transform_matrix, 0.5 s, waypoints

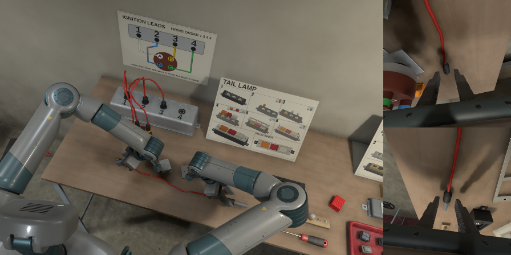R 488 -432 38, 0 -57 -82, 100 0 0, 41. L 528 42 38, 12 56 -82, -98 21 0, 37. Base. Camera -49 -296 1221, 57 7 -82, 25 -96 9
right matrix: 0.003 1.000 -0.002 0.488 0.822 -0.003 -0.570 -0.432 -0.570 0.000 -0.822 0.038; gripper: 0.041
left matrix: -0.174 -0.977 0.120 0.528 -0.800 0.212 0.561 0.042 -0.574 0.002 -0.819 0.038; gripper: 0.037
base: 0.000 0.000 0.000

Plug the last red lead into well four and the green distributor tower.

right matrix: 0.007 1.000 0.002 0.488 0.820 -0.005 -0.573 -0.432 -0.573 0.005 -0.820 0.018
left matrix: -0.182 -0.975 0.125 0.529 -0.800 0.221 0.559 0.041 -0.572 0.001 -0.820 0.017
